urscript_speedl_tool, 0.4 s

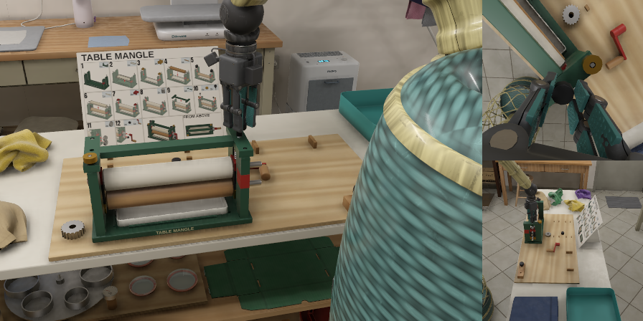R 6 454 999, 0 100 -1, 70 0 72, 28. Base. Camera 706, 1 49 87, 100 -2 0

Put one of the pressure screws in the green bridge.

speedl(in_tool([-0.002, 0.001, 0.000, 0.00, -0.01, 1.95]), a=5)
rq_move(216)
set_base([0.000, 0.000, 0.000])
